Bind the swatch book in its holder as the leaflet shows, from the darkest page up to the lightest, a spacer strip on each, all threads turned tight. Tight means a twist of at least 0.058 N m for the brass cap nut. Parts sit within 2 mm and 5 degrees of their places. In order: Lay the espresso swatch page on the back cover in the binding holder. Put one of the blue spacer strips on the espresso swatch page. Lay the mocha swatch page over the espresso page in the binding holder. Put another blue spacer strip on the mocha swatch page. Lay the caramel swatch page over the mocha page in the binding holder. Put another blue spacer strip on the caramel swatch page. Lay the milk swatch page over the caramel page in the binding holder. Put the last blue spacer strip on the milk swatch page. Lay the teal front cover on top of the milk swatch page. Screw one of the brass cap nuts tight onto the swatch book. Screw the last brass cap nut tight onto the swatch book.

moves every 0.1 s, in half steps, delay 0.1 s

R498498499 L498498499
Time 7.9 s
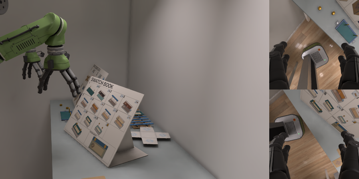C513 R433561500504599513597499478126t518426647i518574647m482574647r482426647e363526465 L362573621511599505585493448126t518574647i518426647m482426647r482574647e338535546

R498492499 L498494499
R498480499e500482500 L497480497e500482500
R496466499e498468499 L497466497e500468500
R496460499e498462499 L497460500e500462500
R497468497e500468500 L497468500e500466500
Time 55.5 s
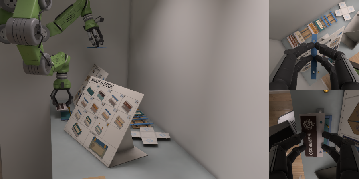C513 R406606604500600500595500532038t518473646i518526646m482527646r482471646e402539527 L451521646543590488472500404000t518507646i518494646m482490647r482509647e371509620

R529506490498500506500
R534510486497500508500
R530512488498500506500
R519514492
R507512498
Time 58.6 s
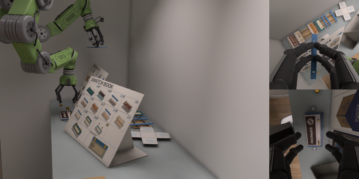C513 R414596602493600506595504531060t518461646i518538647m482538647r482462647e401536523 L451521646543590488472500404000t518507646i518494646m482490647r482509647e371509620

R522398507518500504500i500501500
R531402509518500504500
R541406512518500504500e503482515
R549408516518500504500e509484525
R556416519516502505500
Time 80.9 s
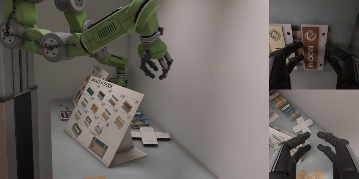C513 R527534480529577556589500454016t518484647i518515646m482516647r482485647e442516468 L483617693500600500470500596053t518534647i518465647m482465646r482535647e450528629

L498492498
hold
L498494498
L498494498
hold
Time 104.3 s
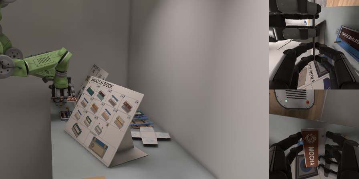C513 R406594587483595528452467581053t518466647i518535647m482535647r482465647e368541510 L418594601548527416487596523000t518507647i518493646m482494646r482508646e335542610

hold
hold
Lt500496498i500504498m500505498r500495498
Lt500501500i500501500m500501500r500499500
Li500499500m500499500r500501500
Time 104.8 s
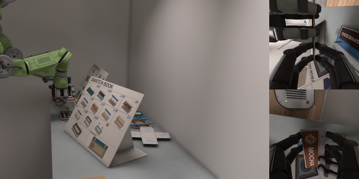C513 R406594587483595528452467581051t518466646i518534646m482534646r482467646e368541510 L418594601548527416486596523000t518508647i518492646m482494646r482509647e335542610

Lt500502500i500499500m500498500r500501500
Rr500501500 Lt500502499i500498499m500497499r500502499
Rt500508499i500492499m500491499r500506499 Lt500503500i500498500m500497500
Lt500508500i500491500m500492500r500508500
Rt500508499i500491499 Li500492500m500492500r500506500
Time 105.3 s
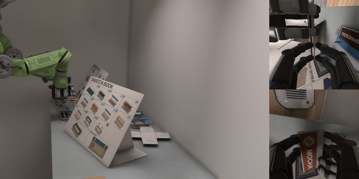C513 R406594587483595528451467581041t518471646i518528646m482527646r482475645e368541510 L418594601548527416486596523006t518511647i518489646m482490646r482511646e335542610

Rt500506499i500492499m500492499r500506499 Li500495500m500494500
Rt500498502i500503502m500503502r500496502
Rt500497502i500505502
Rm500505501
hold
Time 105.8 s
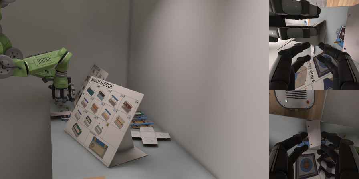C513 R406594587483595528452467581034t518475647i518525647m482525647r482475646e368541510 L418594601548527416487596523018t518517647i518483646m482484646r482517646e335542610

hold
hold
hold
hold
Rt500496500i500503500m500504500r500497500 L494474510i500499500m500498500r500501500
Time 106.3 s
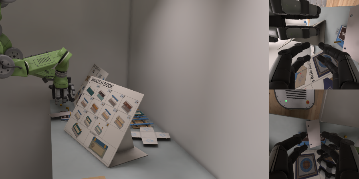C513 R406594587483595528452467581035t518475647i518526647m482526646r482474647e368541510 L418594601548527416486596523018t518517647i518483646m482484646r482517646e335542611

Rt500491500i500509500m500509500r500491500 L491448525
Rt500490500i500510500m500510500r500490500 L484436537498498508500
L480440544494494519500
L485466535489488540500
L492496523483480562500
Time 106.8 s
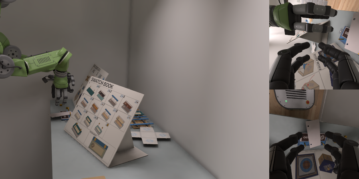C513 R406594587483595528452467581055t518464647i518535647m482535646r482465647e368541510 L415581610548530418476595520019t518517647i518482646m482482646r482518646e332539610

L494510515480474571500
L494514515480472571500
L491514516481468570500
L491514516482466568500
L492514514482462568500
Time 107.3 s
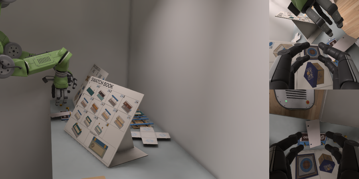C513 R406594587483595528452467581056t518464647i518536647m482536646r482464647e368541510 L413585615545545423422562491019t518517647i518482646m482482646r482518646e333535611

L493516512484460569500
L493516512485460567500
L493516512485458563500
R498502503494496503500 L492514514486454561500
R499506511484494507500 L491514516488452562500
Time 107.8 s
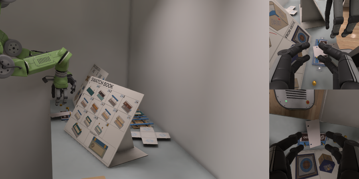C513 R406595587483595527451468581056t518464647i518536647m482536646r482464647e368541510 L411590619540560431412503452019t518517647i518482646m482482646r482518646e333531611

R497512517477490512500 L490516517488448562500
R497514521471488514500 L491514520490446559500
R498512524469488514500 L489514519491446557500
R496512523469490514500 L489512519490444554500
R496512523469492514500 L489512519491442552500
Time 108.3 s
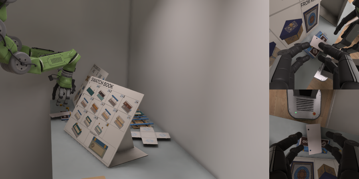C513 R405598593469595499446483583056t518464647i518536647m482536646r482464647e382537529 L409595625533575443463454419019t518517647i518482646m482482646r482518646e333526611

R495516520469492514500 L488510521494440552500
R497520517469492514500 L488508521495438550500
R499522511471494514500 L486508520494438547500
R499526506479496509500 L490508517496446539500
R499528502487498506500 L492504514499456530500
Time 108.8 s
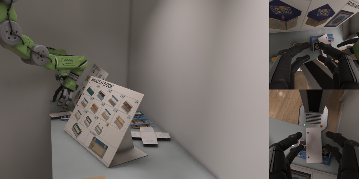C513 R405603596459587473442498582056t518464647i518536647m482536646r482464647e391532547 L406597631527584453526447419019t518517647i518482646m482482646r482518646e334522611

R499518497 L494500506500476516500
R498506496500500500500 L497498501500492504500
hold
hold
hold
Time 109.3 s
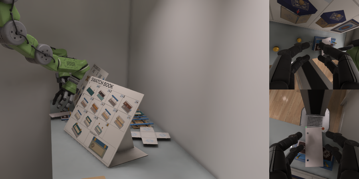C513 R404606596457585470442500581056t518464647i518536647m482536646r482464647e394531552 L405598633525587457543450425019t518517647i518482646m482482646r482518646e334521611

R501498498 L499500497
R501510498
R499530497
R498538499
R500530500501500498500
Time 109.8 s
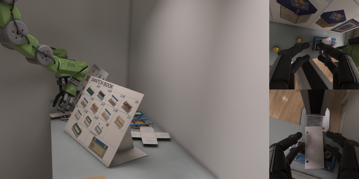C513 R405611596457585469442500581056t518464647i518536647m482536646r482464647e394532552 L405598633525587457543450425019t518517647i518482646m482482646r482518646e334521611

R498516499
R499506497
hold
hold
Rt500503500i500497500m500497500r500503500
Rt500505500i500495500m500492500r500505500
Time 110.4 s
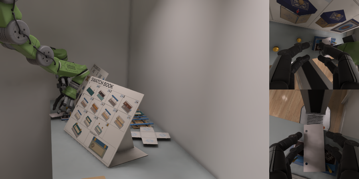C513 R405614596458585470442500581056t518464647i518536647m482536646r482464647e394533553 L405598633525587457543450425019t518517647i518482646m482482646r482518646e334521611

Rt500505500i500495500m500495500r500505500
Rt500506500i500495500m500500501r500501500
Rt500506500i500495500m500501500
Rt500501500i500499500m500498500r500502500
Rt500503499i500495499m500492499r500507499
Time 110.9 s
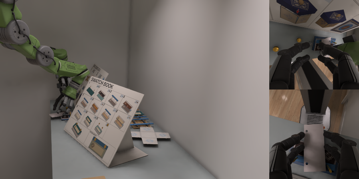C513 R405614597458585470442500581042t518472647i518530647m482534647r482466647e394533553 L405598633525587457543450425019t518517647i518482646m482482646r482518646e334521611

Rt500504498i500493498m500489498r500510498
Ri500493498m500490498r500510498
Rt500505499i500493499m500489498r500511498
Rt500505499i500494499m500490498r500511498
hold
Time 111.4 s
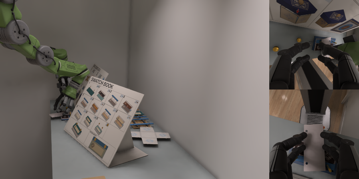C513 R405614597458586470442500581029t518477645i518522645m482529646r482470646e394533553 L405598633525587457543450425019t518517647i518482646m482482646r482518646e334521611

Rt500495502i500506502m500497501r500504501
Rt500494502m500496501r500505501
Rr500506501
Rm500495500r500507500
hold
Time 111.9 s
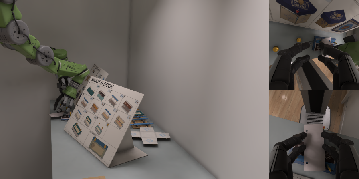C513 R405613597458586470442500581035t518474646i518525647m482529647r482470647e394533553 L405598633525587457543450425019t518517647i518482646m482482646r482518646e334521611

Rm500494499r500508499
R498502496
R498500496m500493498r500509498
R498498496r500510498
R498496496m500492498
R497494498m500491498r500510497
R498490499m500490498r500511497
R499488497
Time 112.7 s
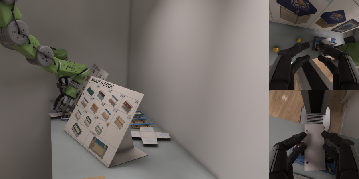C513 R405613597458585470442500581035t518474646i518526647m482529647r482471648e394533553 L405598633525587457543450425019t518517647i518482646m482482646r482518646e334521611

R499486497m500489497r500512497
R499484497m500488497
R498478499m500487497
R499466497r500513496
R498458499500502500500m500486496
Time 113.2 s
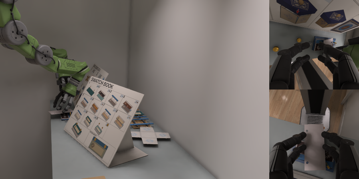C513 R405609597458586470442500581035t518474646i518526647m482530647r482471647e394532552 L405598633525587457543450425019t518517647i518482646m482482646r482518646e334521611

R499466497500512500500m500485496r500514496
R499478497499522502500
R499486497498528503500m500484495r500515495
R501486498498530503500e503500486
R501486498499530502500m500483495r500516495e501504482
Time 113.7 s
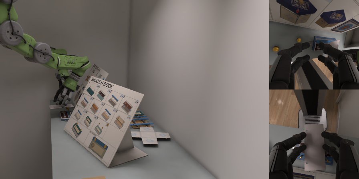C513 R405601597452585477456500590035t518474646i518526647m482529647r482471647e393529548 L405598633525587457543450425019t518517647i518482646m482482646r482518646e334521611

R501486498499532502500m500482495r500517495
R499486497498532503500r500518495
R497486498500532504500m500481494
R499486497501530503500r500519495
R499486497501530503500m500480494r500519494
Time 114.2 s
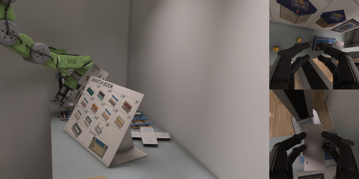C513 R405598597446584490482500598035t518474646i518526647m482529647r482471647e393529543 L405598633525587457543450425019t518517647i518482646m482482646r482518646e334521611

R499486497501532503500r500520494
R500486496501532503500m500479493r500521494
R501488494499532502500
R502488492501532503500m500478493r500522493
R501490489501530503500
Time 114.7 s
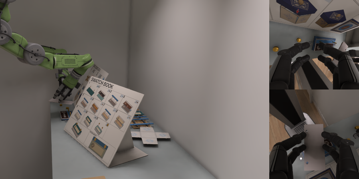C513 R405594597444583506511500599035t518474646i518526647m482529647r482471647e390530536 L405598633525587457543450425019t518517647i518482646m482482646r482518646e334521611

R502494485501530503500m500477492r500523493
R504498484501532503500r500524493
R504500484501532503500m500476492
R502500485501532503500r500525492
R502502485501530503500m500475492 L499498497
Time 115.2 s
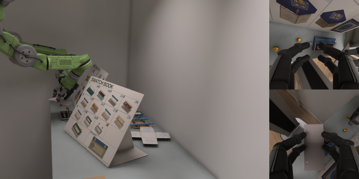C513 R406593594446581523540500592035t518474646i518526647m482529647r482471647e384531527 L405598633525587457543450425019t518517647i518482646m482482646r482518646e334521611

R503502486502530501500m500475491r500526491 L496500486493500496500
R502502485502532501500m500474491 L494502474484498491500
R502500485502532501500r500527491 L493506464477498484500
R503500483502530501500m500473491r500528491 L491506460473496482500
R502498485503530502500m500473490r500528490 L489506459471496481500
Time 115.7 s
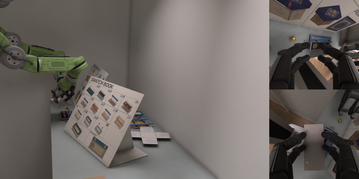C513 R408593591454580539565500576035t518474646i518526647m482529647r482471647e377532519 L404599628531580449540440431019t518517647i518482646m482482646r482518646e333522610

R501498487502528504500m500472490r500529490 L489504459471496481500
R501498489502522501500e476504482 L490504462471498481500
R501496494500518500500m500471489r500530489e480506486 L487504463470498480500
R499496497500510500500 L487502467470496480500
Rm500470489r500531489 L486500469471496481500
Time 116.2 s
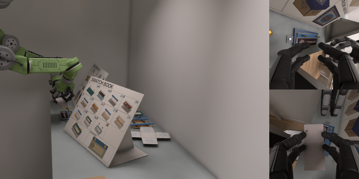C513 R409593588463578550581500559035t518474646i518526647m482529647r482471647e369533513 L402599617544557431530418451019t518517647i518482646m482482646r482518646e330525609

L487500470471496481500
Rm500469488r500532488 L486500469471498481500
L485496470471498481500
Rm500468488r500533487 L483494474470496483500
Rm500468487 L485494478474496485500
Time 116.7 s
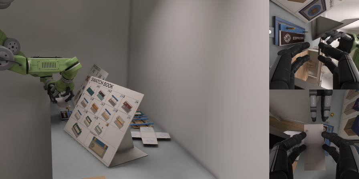C513 R409593588464578550581500558035t518474646i518526647m482529647r482471647e369533513 L399598608554529421515404476019t518517647i518482646m482482646r482518646e330530611

Rm500467487r500534487 L489494482482498487500
L494496490491500492500
Rm500466487r500535486
Rm500466486 L498500499
Rm500465486r500536485
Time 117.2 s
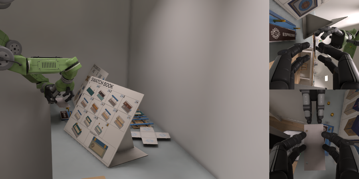C513 R409593588464578550581500558035t518474646i518526647m482529647r482471647e369533513 L397597605558512419507401490019t518517647i518482646m482482646r482518646e331532613

hold
Rm500464485r500537485
R499498497r500537484 L499498497
R501496498r500538484 L499496497
Rm500463484
Rr500539483 L500496500
R498498499m500462484 L500498500
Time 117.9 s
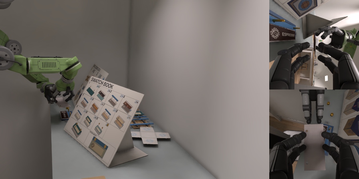C513 R409592588464578550581500558035t518474646i518526647m482529647r482471647e369533513 L397597605558512419507401490019t518517647i518482646m482482646r482518646e331532613

Rm500462483
L501500494
Rm500461483 L512498479
L518498469502498501500
L515500469
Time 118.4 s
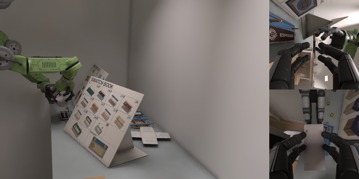C513 R409592588464578550581500558035t518474646i518526647m482529647r482471647e369533513 L400596601558513419507401490019t518517647i518482646m482482646r482518646e331532611

L510500478
L504500489
L501500498
hold
Lt500495499i500503500m500503500r500497500
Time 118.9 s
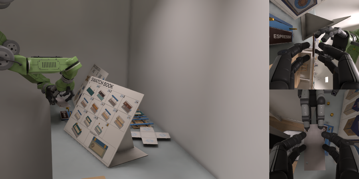C513 R409592588464578550581500558035t518474646i518526647m482529647r482471647e369533513 L401597599558513420508401489019t518517647i518482646m482482646r482518646e330532610

Lt500494499i500504500m500504500r500496500
Lt500494500i500504500m500504500r500496500
Lt500496500i500505500m500505500r500496500
Lt500496500i500505500m500504500r500496500
Lt500495500i500505500m500505500r500496500
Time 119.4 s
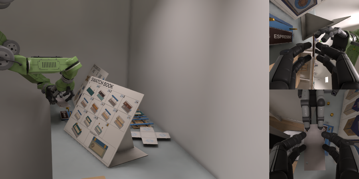C513 R409592588464578550581500558035t518474646i518526647m482529647r482471647e369533513 L401597599558513420508401489006t518510646i518488646m482487646r482513646e330532610

Li500505500m500505500r500496500
Lt500501500i500501500m500505500r500496500
Li500500499m500505500r500495500
Lm500505500r500495500
Lt500495498i500506498m500504498r500496498
Lt500491497i500512496m500510495r500490495
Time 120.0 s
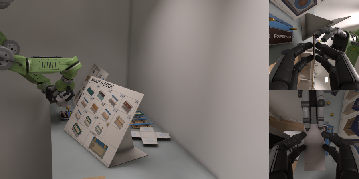C513 R409592588464579550581500558035t518474646i518526647m482529647r482471647e369533513 L401597599558513420508401489005t518509647i518489646m482493647r482508647e330532610

Lt500488495i500518493m500515492r500485492
Lm500516492r500484492
Lt500489495i500517492
Lm500515492
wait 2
Rt500495500i500505500m500465485r500535485
Rt500490500i500510500m500471487r500530487
Rt500487500i500514500m500476489r500525489
Rm500478490r500523490
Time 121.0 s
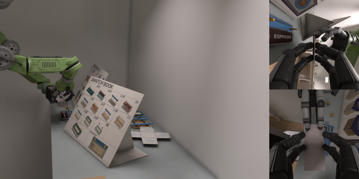C513 R409592588464578550581500558044t518470647i518530647m482529647r482471647e369533513 L401597599558513420508401489000t518507646i518491646m482494646r482507646e330532610

Ri500506500m500479491r500521491
Rm500481493r500519492
Rm500483494r500518493
Rm500485495r500516494
Rm500487496r500514495
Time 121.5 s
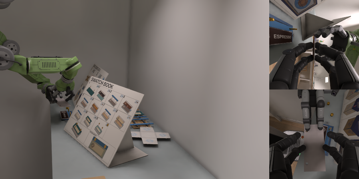C513 R409592588464578550581500558063t518460647i518540647m482530645r482470645e369533513 L401597599558513420508401489000t518507646i518491646m482494646r482507646e330532610

Rm500488496r500512496
Rm500490497r500511497 Lm500514493r500485493
Rm500492498r500509498
Rm500494499r500507499
Rm500496499r500505499
Rm500498500r500503500
Rm500501500r500501500
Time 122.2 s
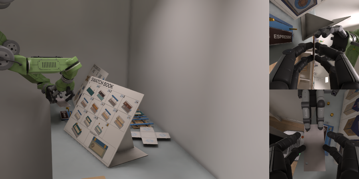C513 R409592588464578550581500558063t518460647i518540647m482530645r482470645e369533513 L401597599558513420508401489000t518507646i518491646m482494646r482507646e330532610

Rm500502500r500499500
Rm500504501r500497501
Rm500508501r500496501
Rm500508501r500493501
Rm500506501r500493501
